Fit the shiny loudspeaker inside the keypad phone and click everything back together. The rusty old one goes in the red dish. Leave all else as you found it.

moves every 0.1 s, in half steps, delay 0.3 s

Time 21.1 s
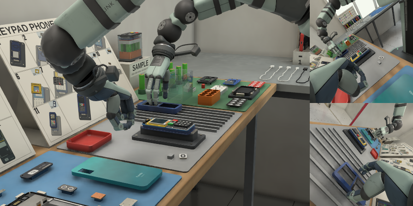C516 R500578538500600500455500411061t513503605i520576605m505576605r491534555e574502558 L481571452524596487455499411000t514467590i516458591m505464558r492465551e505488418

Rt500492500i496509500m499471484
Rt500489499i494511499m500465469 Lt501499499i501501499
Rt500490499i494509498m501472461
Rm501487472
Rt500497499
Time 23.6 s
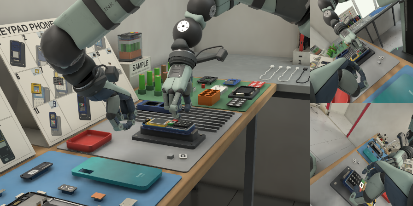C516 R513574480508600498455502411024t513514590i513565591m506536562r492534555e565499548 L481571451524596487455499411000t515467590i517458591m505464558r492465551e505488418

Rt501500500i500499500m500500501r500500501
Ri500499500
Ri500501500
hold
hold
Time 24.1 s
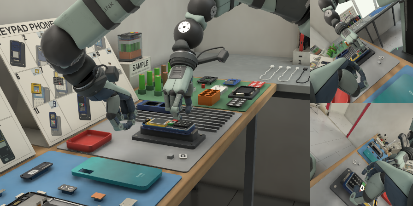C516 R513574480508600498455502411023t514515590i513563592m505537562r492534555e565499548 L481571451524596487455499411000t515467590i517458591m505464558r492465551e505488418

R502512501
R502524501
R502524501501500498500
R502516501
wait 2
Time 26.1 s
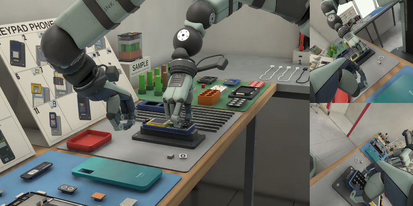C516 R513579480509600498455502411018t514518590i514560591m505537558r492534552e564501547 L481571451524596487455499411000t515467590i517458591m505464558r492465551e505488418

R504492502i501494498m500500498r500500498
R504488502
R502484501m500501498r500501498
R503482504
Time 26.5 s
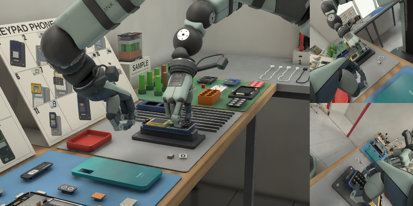C516 R513578480509600498455502411017t514518591i514560592m505537555r492534550e564501547 L481571451524596487455499411000t515467590i517458591m505464558r492465551e505488418

R507484517
R512492536
R519498561498500499500r500501499
R525502580497500496500e543508546
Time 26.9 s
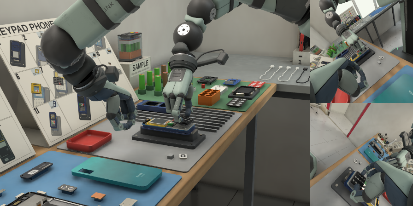C516 R513575482509600498455503411018t514518591i514560592m505538553r492535548e566499548 L481571451524596487455499411000t515467590i517458591m505464558r492465551e505488418

R528506590497500494500
R529508593498500492500
R528506595498500492500
R527508592497500494500
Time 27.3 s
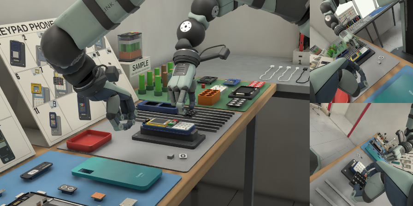C516 R518576497511599496455502411018t514518591i514560592m505538553r492536547e574500557 L481571452524596487455499411000t515467590i517458591m505464558r492465551e505489418

R527518581497500494500
R523526567
R516532550
R510534535
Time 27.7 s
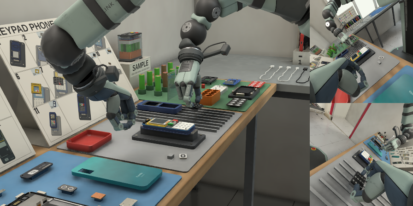C516 R523578516516598494455502411018t514518591i514560592m505538553r492536547e583500564 L481571452524596487455499411000t515467590i517458591m505464558r492465551e505488418

R507526520
R502516508t500504499i500495499
R502508501t500501500i500498500
Rt500499500i500501500
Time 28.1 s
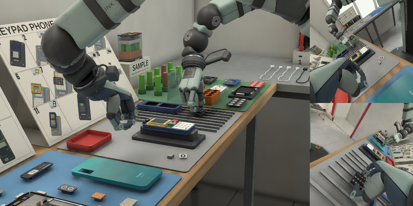C516 R526585525517598494455502411018t514518591i514560592m505538553r492536547e585502566 L481571452524596487455499411000t515467590i517458591m505464558r492465551e505488418

hold
Rt500499500i500502500
Rt500498500i500502500
Rt500497500i500503500m500499503r500499503
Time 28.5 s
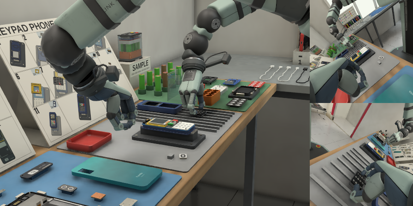C516 R526586525517598494455502411019t514517591i514560592m505538553r492536547e585503566 L481571452524596487455499411000t515467590i517458591m505464558r492465551e505488418

Rt500498500m500500505r500499504
Rm500500505r500498505
Rm500500505r500499505
Rm500500504
Rm500499504r500500503
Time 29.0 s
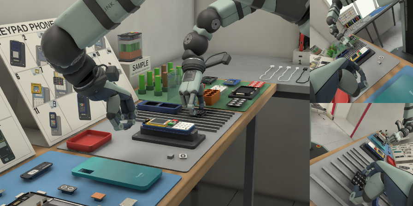C516 R526586525517598494455502411023t514515591i514563592m505537556r492535550e585503566 L481571452524596487455499411000t515467590i517458591m505464558r492465551e505488418

hold
hold
R502480496e502498501
R500460491t500501500e504488500
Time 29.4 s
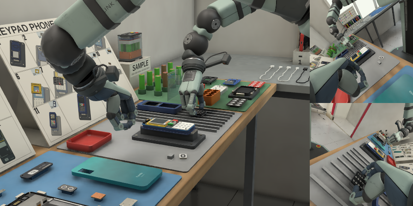C516 R526586525517598494455502411023t514515591i514563592m505536562r492534555e585503566 L481571452524596487455499411000t515467590i517458591m505464558r492465551e505488418

R489450469501500503500e493482492
R479454443
R466470420502500505500
R462490407503500506500
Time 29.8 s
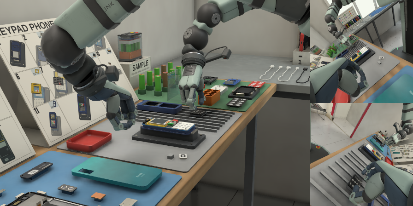C516 R525579522516598494455502411022t514515591i514563592m505536562r492534555e586501565 L481571452524596487455499411000t515467590i517458591m505464558r492465551e505488418

R460498401503500506500
R462500402502500508500
R462498407502500508500e443512451
R465498413502500508500
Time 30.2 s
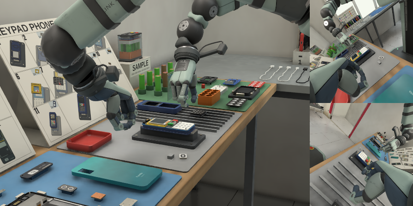C516 R517576504513599496455503411022t514515591i514563592m505536562r492534555e576499558 L481571452524596487455499411000t515467590i517458591m505464558r492465551e505488418

R474498431
R483498452502500505500
R492500477
hold
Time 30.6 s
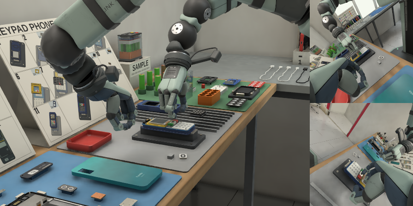C516 R509576486508600498455502411022t514515591i514563592m505536562r492534555e565500548 L481571451524596487455499411000t515467590i517458591m505464558r492465551e505488418

R504498502
R504498502
hold
hold
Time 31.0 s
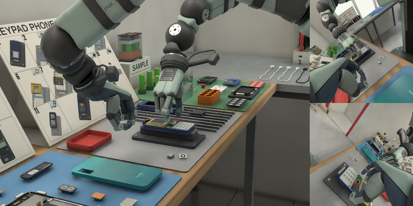C516 R507576483507600499455502411022t514515591i514563592m505536562r492534555e564500546 L481571451524596487455499411000t515467590i517458591m505464558r492465551e505488418

hold
R504506502
R504512502
R504512502
R504510502
R503506499
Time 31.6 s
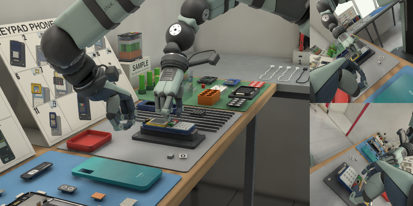C516 R508577483507600499455502411022t514515591i514563592m505536562r492534555e563501546 L481571451524596487455499411000t515467590i517458591m505464558r492465551e505488418

hold
Ri499500500
R502498501t500502500i500498500
Rt500505499i500495500
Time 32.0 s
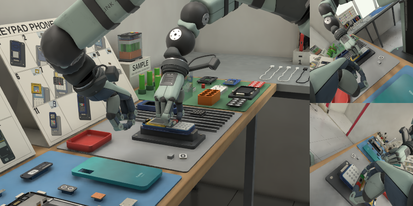C516 R508579483507600499455502411022t514515591i514563592m505536562r492534555e563502546 L481571451524596487455499411000t515467590i517458591m505464558r492465551e505488418

hold
Ri500495500
Rt500500499i500499499
Rt500503499i501496498m500500498r500500498
Rm500500497
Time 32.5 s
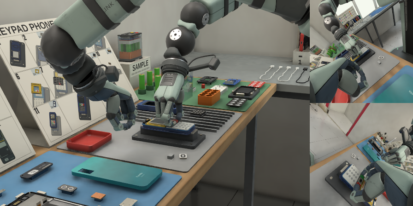C516 R508579483507600499455502411018t514518591i514560592m505536562r492534555e563501546 L481571451524596487455499411000t515467590i517458591m505464558r492465551e505488418

Rt500504500i501495499r500500497
Rt500505499m500500497
Rt501506499i501494499m500500497r500500498
Ri501494498r500500498
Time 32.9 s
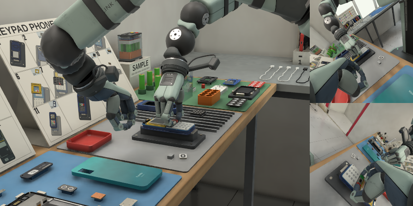C516 R508579483507600499455502411017t514518590i514560591m505536560r492534553e563501546 L481571451524596487455499411000t515467590i517458591m505464558r492465551e505488418

hold
R504498502t500506498m500500497r500500498
R504496502
R504492502r500500498
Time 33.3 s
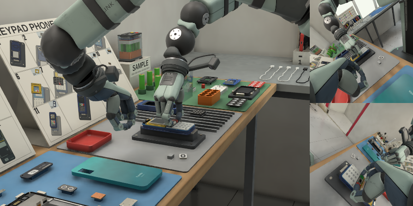C516 R507579483507600499455502411017t514518591i514560591m505536557r492534551e563501546 L481571451524596487455499411000t515467590i517458591m505464558r492465551e505488418

R502488501
R502484501m500501499r500501498
R504484502
R507488517
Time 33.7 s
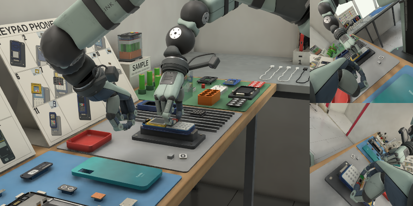C516 R508577483507600499455502411017t514518591i514560592m505536554r492534549e564501546 L481571451524596487455499411000t515467590i517458591m505464558r492465551e505488418

R511492538
R516498563499500497500m500501499r500501499e528504533
R520502581498500495500e535506540
R522506594498500495500e538506539
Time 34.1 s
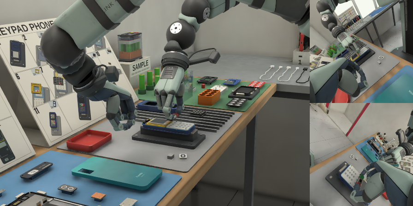C516 R508575487507600499455502411018t514518591i514560592m505537554r492535548e566499549 L481571451524596487455499411000t515467590i517458591m505464558r492465551e505488418

R523506597498500495500
R524506597497500494500
R524508595497500494500
R520516584
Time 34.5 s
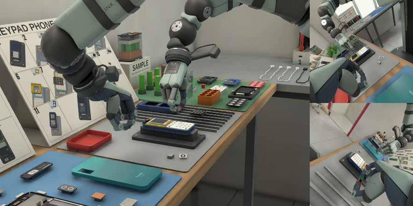C516 R513576506510599497455502411018t514518591i514560592m505538553r492536547e574500557 L481571452524596487455499411000t515467590i517458591m505464558r492465551e505488418

R516526570499500497500
R514532553
R509534537
R507526520
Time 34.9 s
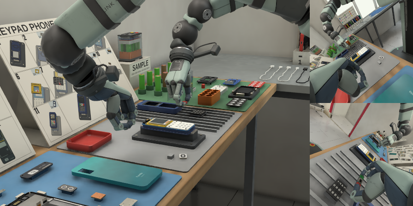C516 R517580524514599495455502411018t514518591i514560592m505538553r492536547e580500562 L481571452524596487455499411000t515467590i517458591m505464558r492465551e505488418

R504518509t500504499i500495499
R502508501t500501500i500498500
Rt500499500i500501500
hold
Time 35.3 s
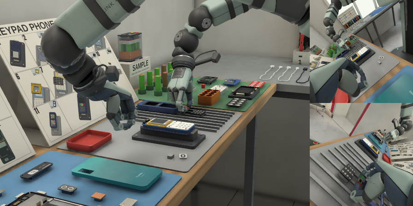C516 R518586530514599495455502411018t514518591i514560592m505538553r492536547e581503563 L481571452524596487455499411000t515467590i517458591m505464558r492465551e505488418

Rt500499500i500502500
Rt500498500i500502500
Ri500502500m500499504r500499504
Rm500498506
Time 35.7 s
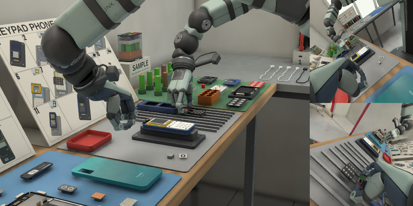C516 R518586529514599495455502411020t514517591i514561592m505538553r492536547e581503563 L481571452524596487455499411000t515467590i517458591m505464558r492465551e505488418

Ri499501500m500498506r500499504
Rm500500506r500499505
Rm500500504
Rr500500504
Rr500500502
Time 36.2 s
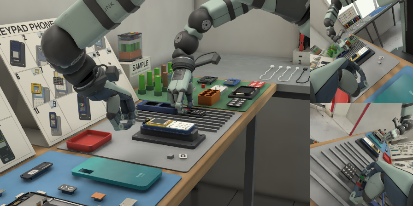C516 R518586529514599495455502411021t514516591i514563592m505536559r492535551e581503563 L481571452524596487455499411000t515467590i517458591m505464558r492465551e505488418

R501494498 L504500502
R501476498 L512500516
R500458491t500499500i500501500 L522502535
R498452462501500503500t498495500i499505500e500482496 L536502560501500503500
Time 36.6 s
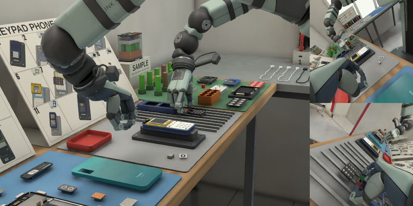C516 R518586529514599495455502411021t514516591i513563592m505536562r492534555e581503563 L481571452524596487455499411000t515467590i517458591m505464558r492465551e505488418

R497456430502500505500t499492502i499508502e493488492 L544504578
R497472405502500508500t499492503i499508503e487496491 L548506588499498502500
R495488392502500508500t500495502 L546508587499498502500
R495498388502500508500i500502501 L541508575
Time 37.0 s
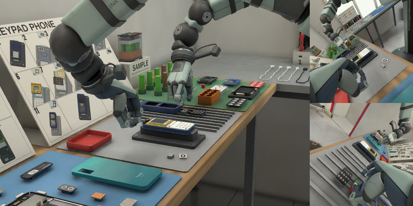C516 R517578524513599496455502411025t513513591i513566592m505536562r492534555e581499562 L486572461523596487454499411000t515467590i517458591m505464558r492465551e509486427

R496500386503500511500 L537510561
R497498389503500511500 L531510548
R497498396501500510500 L524508536
R497498417501500507500e464508467 L515504519
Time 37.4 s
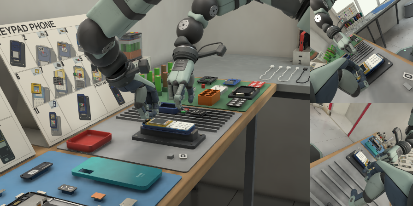C516 R516576501507600498455501411035t513507593i512572595m505536562r492534555e575499557 L495574479522597487455498411000t515467590i517458591m505464558r492465551e513486438

R499498443502502505500
R500498470 L502498501
R501498489499500502500
hold
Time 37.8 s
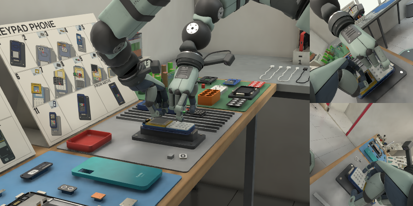C516 R515575482500600500455500411035t513507593i512572594m505536562r492534555e567499550 L499576486522597487455498411000t515467590i517458591m505464558r492465551e514487441

hold
hold
hold
hold
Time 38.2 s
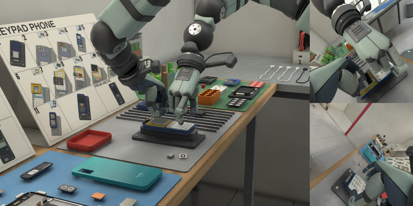C516 R514575479499600500455499411035t513507593i512572594m505536562r492534555e567499550 L499575486522597487455498411000t515467590i517458591m505464558r492465551e514487441

hold
hold
L501498498
hold
L502500496
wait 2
R500514500 L498506499
R500528500500498500500 L496512498503500499500
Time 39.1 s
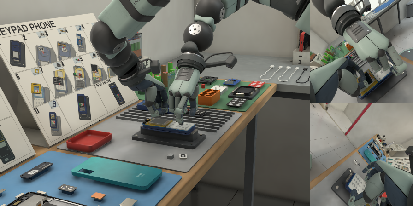C516 R514575479499600500455499411035t513507593i512572594m505536562r492534555e567499550 L499575486522597487455498411000t515467590i517458591m505464558r492465551e514487441

R501528498 L496514498
R501520498 L499510497
R501510498
hold
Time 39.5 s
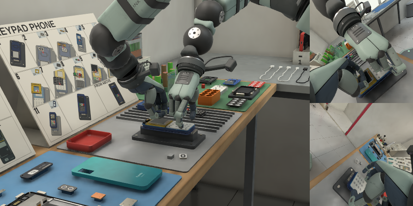C516 R514579479500600499455499411035t513507593i512572594m505536562r492534555e566502549 L498577486523597488455500411000t515467590i517458591m505464558r492465551e513489440

hold
Rt500502498i500499498
Rt501506497i501495497
hold
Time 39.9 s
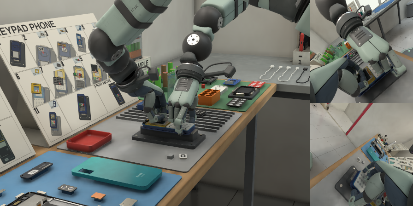C516 R514581479500600500455499411035t513507593i512572594m505536562r492534555e565503549 L498578485523597488455500411000t515467590i517458591m505464558r492465551e513489440

Rt500505499i500496499
Rt500502500i500501500
Rt500504500i500498500r500500499
Rt500506499i500495499m500500497r500500497
hold
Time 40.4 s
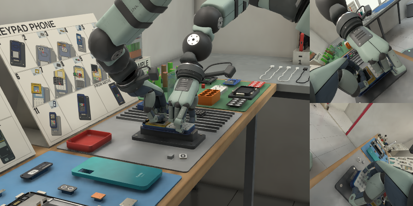C516 R514581479500600500455499411029t513511591i513569592m505536562r492534555e565503549 L498578485523597488455500411000t515467590i517458591m505464558r492465551e513489440

Rt500506499i501495498
Rm500500497r500500498
Rr500500498
Rt500506499m500500497r500500498
R503498499i500498500m500500497r500500498
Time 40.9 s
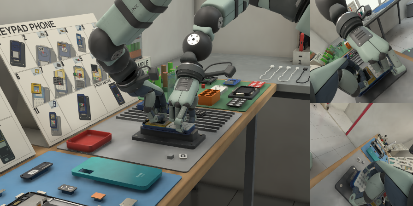C516 R514581479499600499455499411027t513512591i513567591m505536559r492534552e565502549 L498578485523597488455500411000t515467590i517458591m505464558r492465551e513489440

R503496499
R501494498 L503500499
R501494498t501504499i500497500m500501500r500501499
R501492498
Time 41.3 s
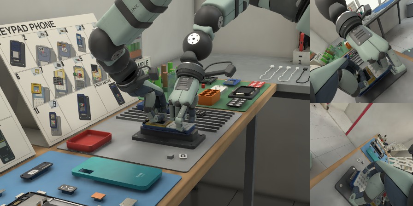C516 R514581479500600499455499411026t513513590i513567591m505536555r492534550e566502549 L498578485523597488455500411000t515467590i517458591m505464558r492465551e513489440

R501490498
Rt501505499i501496499
R501490498
Rt501506499m500500499r500501499
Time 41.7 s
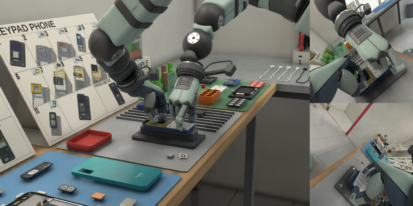C516 R514580479500600500455500410026t513513591i513567592m505537555r492535549e566502549 L498579485523597488455500411000t515467590i517458591m505464558r492465551e513489440

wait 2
R501490498
R503496499
hold
Lt500497498i500503498m500499499
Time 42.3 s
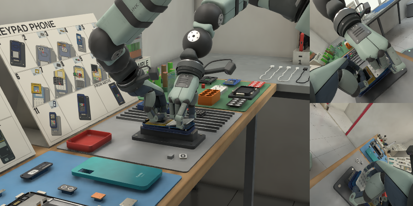C516 R514579479499600499455499411026t514514591i514567592m505537554r492536548e566501549 L498578486523597488455500411000t515467589i517458591m505464558r492465551e513489440

Li500504498m500500498r500500498
Lm500500497
Lt501496499
R501502498 L501500498m500500498r500499498
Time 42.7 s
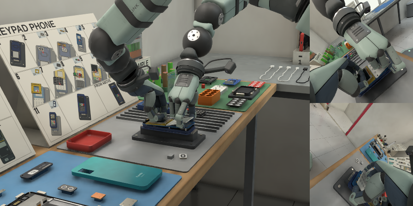C516 R514579479500600499455499411026t514514591i514567592m505537554r492536548e566501549 L498578486523597488455500411000t514467589i516458591m505463557r492465550e513489440

R501504498 L501498498m500499498
R501504498 L501496498t501495499
R503506499t500504499i500497499m500500501r500500501 L501494498i501505498
Rt500501500i500499500m500500501r500500501 L503494499r500500499
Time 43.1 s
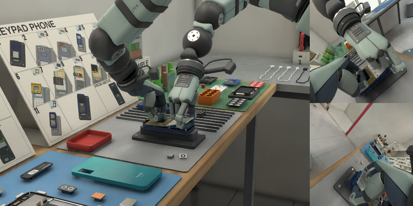C516 R514579479500600499455499411026t514514591i514567591m505537554r492536548e566501549 L498578486523597488455500411000t514467590i516458591m505463554r491464548e513489440

Rt500499500i500500501m500500499r500500499 L503494499
Ri500501500m500500499r500500499
Rt500499500i500502500 Lt501495497
Rt500499501 Lt500497498i500503498m500500499
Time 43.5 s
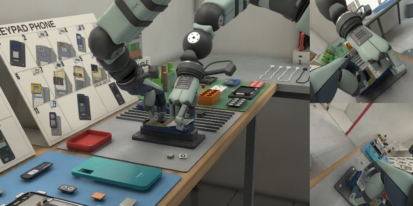C516 R514580479499600499455499411026t513513591i513567591m505537555r492536549e566502549 L498577485523597488455500411000t515466591i517458591m505462553r491464547e513488440

Rt500496502i500504502 Lt500498499i500501499m500500501r500500502
Rt500493504i500504503m500500503r500499502 Lm500500502r500501503
Rt500492504i499504503m500500505r500499504 Lm500501503
Rt499495502m500500505r500499505 Lm500501503r500501502
